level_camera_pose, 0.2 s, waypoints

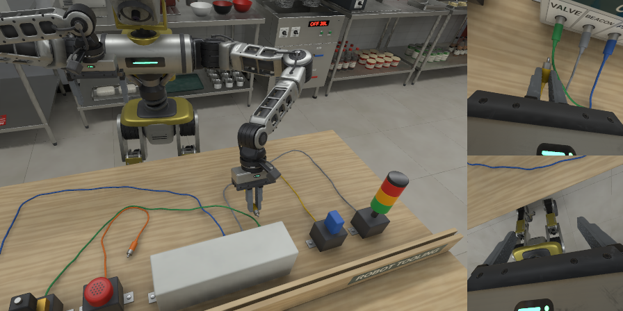R -343 435 698, 0 100 0, -98 0 -18, 110. L 96 631 491, 11 94 -32, -94 0 -33, 13. Base. Camera 687, 4 67 74, 100 -6 0
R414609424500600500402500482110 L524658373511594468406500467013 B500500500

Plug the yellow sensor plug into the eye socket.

L513655366511594468406500467000
